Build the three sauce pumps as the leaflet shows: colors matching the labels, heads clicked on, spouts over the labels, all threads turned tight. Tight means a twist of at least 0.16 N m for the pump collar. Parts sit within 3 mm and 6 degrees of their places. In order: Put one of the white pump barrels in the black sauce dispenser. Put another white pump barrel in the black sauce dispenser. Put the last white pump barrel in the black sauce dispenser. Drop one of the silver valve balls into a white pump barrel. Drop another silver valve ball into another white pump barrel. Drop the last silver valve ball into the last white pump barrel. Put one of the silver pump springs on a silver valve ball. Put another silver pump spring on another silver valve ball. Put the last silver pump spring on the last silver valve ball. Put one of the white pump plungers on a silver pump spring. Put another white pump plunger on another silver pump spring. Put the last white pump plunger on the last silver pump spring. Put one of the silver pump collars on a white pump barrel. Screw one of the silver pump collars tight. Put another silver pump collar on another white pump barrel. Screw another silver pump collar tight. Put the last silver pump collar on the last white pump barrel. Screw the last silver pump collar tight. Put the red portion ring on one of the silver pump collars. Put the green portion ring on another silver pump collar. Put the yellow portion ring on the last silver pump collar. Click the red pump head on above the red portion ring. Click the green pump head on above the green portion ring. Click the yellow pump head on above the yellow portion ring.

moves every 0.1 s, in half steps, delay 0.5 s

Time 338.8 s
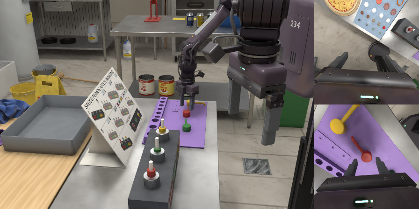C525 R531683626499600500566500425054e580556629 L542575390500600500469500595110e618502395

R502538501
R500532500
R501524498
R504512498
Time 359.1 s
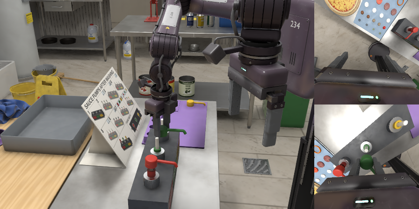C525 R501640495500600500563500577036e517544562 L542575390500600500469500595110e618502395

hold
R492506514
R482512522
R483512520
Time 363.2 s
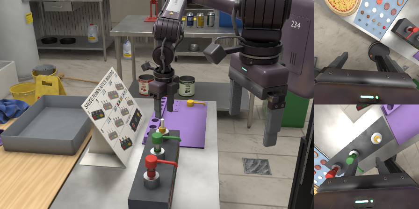C525 R505635520500600500563500578053e525538586 L543575390500600500469500595110e618502395

R538534599
R536534598
R534534597
R534534597
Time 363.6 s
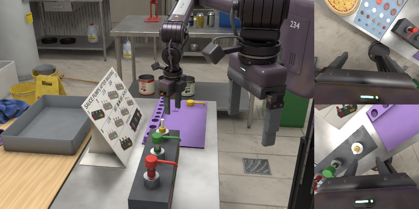C525 R514643544500600500563500578053e536545606 L542575390500600500469500595110e618502395

R534534597e598532542
R534532597e593516529
R533532598e586500521
R530532599
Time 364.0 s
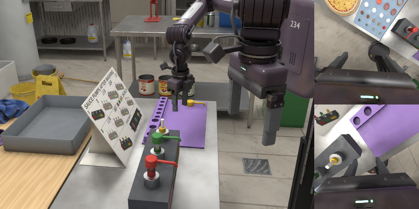C525 R521650563500600500563500578053e556554621 L542575390500600500469500595110e618502395

R527532597
R529534598
R526534599
R526534599e534498498
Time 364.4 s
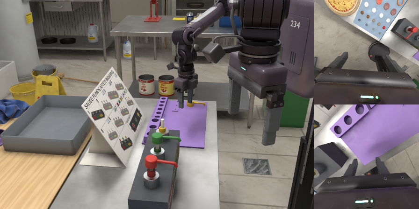C525 R528658584500600500563500578053e579559629 L542575390500600500469500595110e618502395

R523532599e527502498
R521532598e513500498
R519532599e503498499
R516534599e488500500
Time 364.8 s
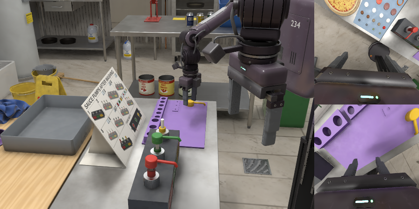C525 R534665606500600500563500578053e592557630 L542575390500600500469500595110e618502395

R510532601e477502500
R504532599
R499530593e439500500
R495522572e436492498
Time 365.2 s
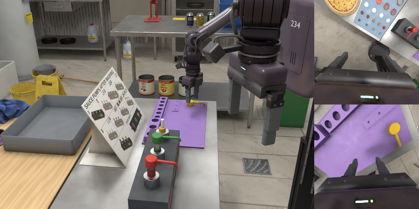C525 R538674631500600500563500578053e596557629 L542575390500600500469500595110e617502395

R495514546e449494494
R499506521e473500498
R501498506e491500499
hold
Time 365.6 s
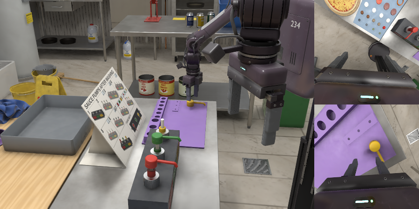C525 R538681653500600500563500578053e587558630 L542575390500600500469500595110e617502395

hold
hold
hold
R502498497
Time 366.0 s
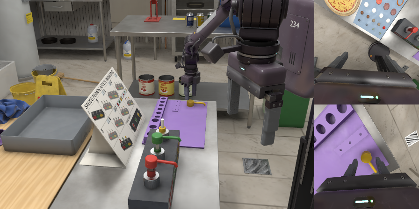C525 R538683657500600500563500578053e581557629 L542575390500600500469500595110e618502395

R503496495
hold
hold
hold
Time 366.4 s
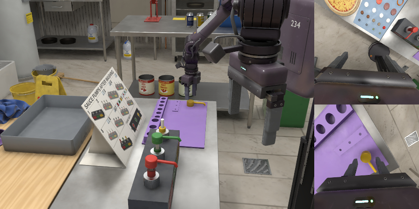C525 R538683657500600500563500578053e581557629 L542575390500600500469500595110e617502395

hold
R501510498
R499522497
R499532497
